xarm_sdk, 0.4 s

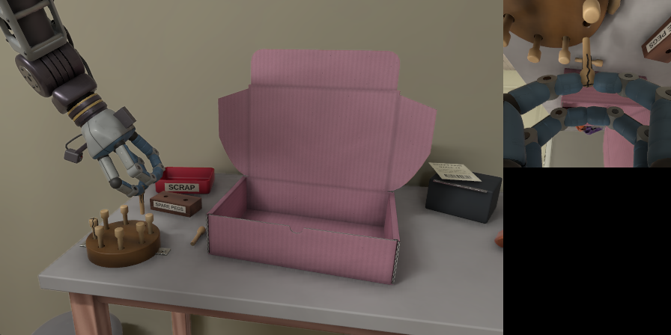R 738 -54 883, 7 -59 -80, 99 12 0, 7, tips 18 -11 131, 18 13 131, -18 5 129, -18 -5 129. Camera 140 -336 1130, 93 17 -31, 18 -98 1
arm.set_servo_cartesian([738.2, -54.0, 882.8, -179.9, 36.5, 96.8])
arm.set_gripper_position(50)
arm.move_thumb(18.4, -10.6, 130.7)
arm.move_index(18.4, 12.9, 131.0)
arm.move_middle(-18.4, 4.6, 129.4)
arm.move_ring(-18.4, -5.4, 129.1)

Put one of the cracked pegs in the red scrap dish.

arm.set_servo_cartesian([767.3, -51.1, 907.2, -181.7, 32.4, 92.8])
arm.set_gripper_position(0)
arm.move_thumb(18.4, 2.4, 121.7)
arm.move_index(18.4, -8.6, 116.5)
arm.move_middle(-18.4, -14.9, 116.0)
arm.move_ring(-18.4, 13.6, 116.7)
